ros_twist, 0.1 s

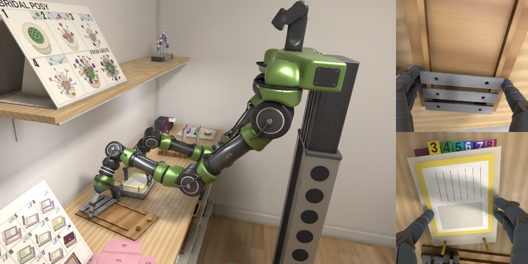R 632 -20 47, 1 0 -100, -100 2 -1, 99, tips 0 -56 147, 12 61 148, -12 61 148. L 691 183 25, 7 -2 -100, 26 96 0, 126, tips 0 72 144, 12 -72 146, -12 -73 146. Base. Camera 155 1094 760, 17 -92 -36, -98 -20 6

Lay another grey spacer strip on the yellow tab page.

right_twist: {linear: {x: 0.000, y: 0.000, z: 0.000}, angular: {x: -0.03, y: 0.01, z: 0.00}}
right_gripper: {position: 0.126}
right_thumb: {thumb_x: 0.000, thumb_y: -0.051, thumb_z: -0.024}
right_index: {index_x: 0.000, index_y: 0.010, index_z: -0.005}
right_middle: {middle_x: 0.000, middle_y: 0.000, middle_z: 0.000}
left_twist: {linear: {x: 0.000, y: 0.000, z: 0.000}, angular: {x: 0.00, y: 0.00, z: 0.00}}
left_gripper: {position: 0.112}
left_thumb: {thumb_x: 0.000, thumb_y: -0.009, thumb_z: 0.017}
left_index: {index_x: 0.000, index_y: 0.028, index_z: 0.008}
left_middle: {middle_x: 0.000, middle_y: 0.014, middle_z: 0.010}
cmd_vel: {linear: {x: 0.000, y: 0.000}, angular: {z: 0.00}}
